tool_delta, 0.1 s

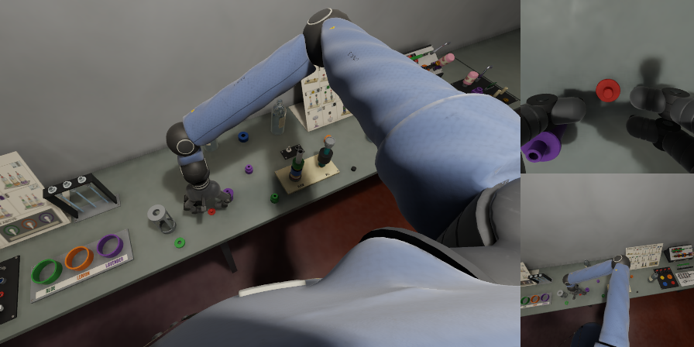R -188 851 403, 0 100 0, -99 0 -12, 38, tips 0 -31 159, 15 30 160, -15 29 160. Base. Head -21 57. Camera 890, 0 84 54, 100 0 0

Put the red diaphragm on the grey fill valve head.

R501500525500500500500t500499499i500500500m500499500 B500500500 E501500
